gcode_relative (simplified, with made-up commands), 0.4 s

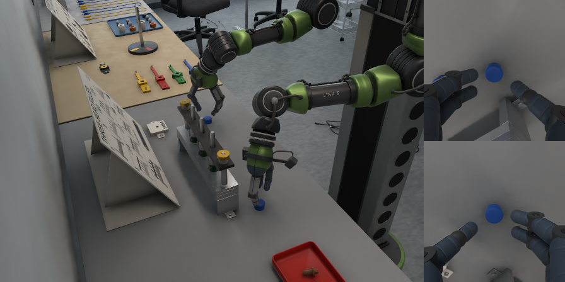R 406 -256 856, -2 2 -100, -69 72 3, 40, tips 0 -29 145, 12 28 146, -12 28 147. L 447 174 854, -2 -1 -100, 72 69 -2, 40, tips 0 29 146, 12 -28 147, -12 -28 146. Base. Camera 817 795 1549, -30 -75 -59, -91 40 -5

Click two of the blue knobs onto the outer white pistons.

T1 G91 G1 X1.7 Y-0.5 Z-33.0 A-0.6 B-0.3 C0.0 S40.2
T2 G91 G1 X-0.7 Y1.5 Z-32.9 A0.5 B-0.1 C0.5 S39.6
